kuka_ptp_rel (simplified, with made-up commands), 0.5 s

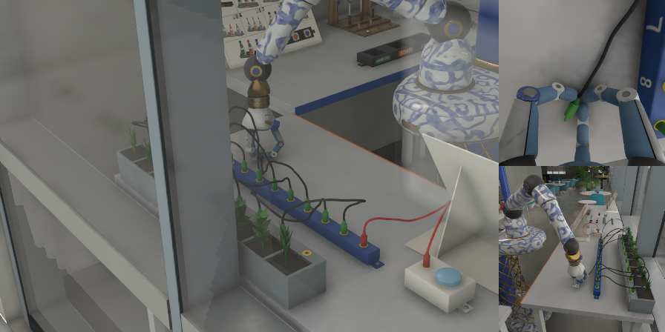R joints 35 56 5 91 11 33 -4, 519 -235 -1, 11 13 -98, 79 -61 1, 11, tips 0 -16 132, 8 5 133, -12 9 130. Torso joints 576. Base. Camera 1644 1354 1013, -50 -73 -47, -81 59 -5

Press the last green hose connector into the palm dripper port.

GRIP(8.9)
SET_index({index_x -4.2, index_y -2.6, index_z -0.5})
